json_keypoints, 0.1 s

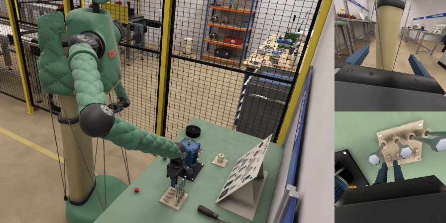R 607 -417 59, 0 0 -100, -34 -94 0, 18. L -27 353 -4, -38 -92 4, -92 37 -10, 110. Base. Camera 656 -1449 1036, -10 88 -47, 99 15 7
{"right": {"points": [607.3, -417.2, 179.1, 613.7, -399.3, 59.2, 600.9, -434.8, 59.1]}, "left": {"points": [18.5, 464.0, -7.9, -86.9, 377.4, -10.5, 32.8, 328.7, 3.1]}, "base": [0.0, 0.0, 0.000]}

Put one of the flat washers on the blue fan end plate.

{"right": {"points": [607.1, -415.5, 169.9, 613.6, -397.5, 50.0, 600.7, -433.0, 49.9]}}
